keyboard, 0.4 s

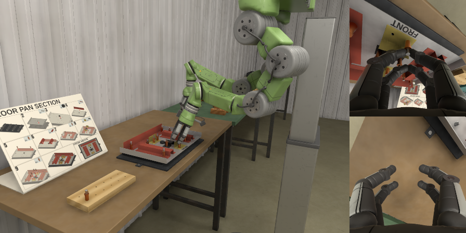R 98 383 1504, 0 100 0, -96 0 -27, 43, tips 19 -30 147, 18 30 147, -18 29 146, -18 -29 146. L 14 431 1155, -41 91 -3, 3 -2 -100, 2, tips 18 8 146, 18 -10 145, -18 -4 146, -18 6 146. Base. Camera 1352, 1 27 96, 100 -2 0

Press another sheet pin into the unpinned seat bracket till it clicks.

R> x1 L> r5 x2
